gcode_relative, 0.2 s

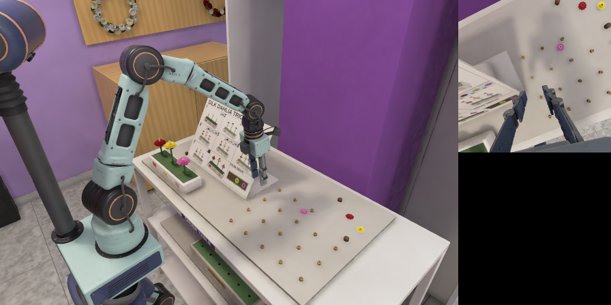R 523 -74 147, 12 -2 -99, -20 -98 -1, 41. Base. Camera -136 -698 819, 55 65 -53, 75 -66 -4

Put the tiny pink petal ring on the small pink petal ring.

G91 G1 X20.3 Y-38.4 Z-17.6 A0.4 B2.5 C-3.0 S41.3
